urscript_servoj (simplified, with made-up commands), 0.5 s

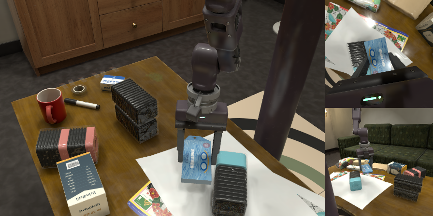R joints -56 100 2 108 0 -36 -20, 285 212 133, 5 14 -99, 97 -23 2, 68. Camera 426 722 720, -9 -77 -64, -99 13 -2
servoj([-0.9853, 1.7449, 0.0325, 1.8800, -0.0085, -0.6268, -0.3539])
rq_move(98)

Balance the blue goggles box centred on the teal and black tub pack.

servoj([-1.0526, 1.7805, 0.2819, 1.8480, 0.3874, -0.6786, -0.6218])
rq_move(102)
